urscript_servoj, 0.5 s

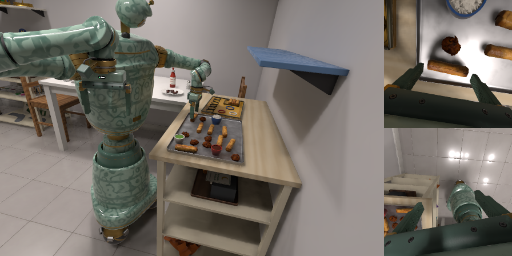R joints 133 78 -98 131 -116 128 -116, 362 -326 220, 0 0 -100, -82 -58 0, 110. L joints 83 59 -82 135 -139 111 53, 376 226 46, -1 1 -100, 25 -97 -1, 101. Torso joints 235. Base. Camera 852 -699 460, -42 80 -44, 86 50 8
servoj([2.3273, 1.3530, -1.7088, 2.2924, -2.0220, 2.2371, -2.0197]) # right
rq_move(0) # right
servoj([1.4558, 1.0346, -1.4291, 2.3501, -2.4215, 1.9411, 0.9286]) # left
rq_move(22) # left
set_torso([0.235])
set_base([0.000, 0.000, 0.0000])

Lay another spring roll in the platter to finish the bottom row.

servoj([1.3964, 1.0271, -1.4540, 2.3303, -2.4707, 1.8847, 0.9499]) # left
rq_move(36) # left
set_base([0.000, 0.000, -0.0001])
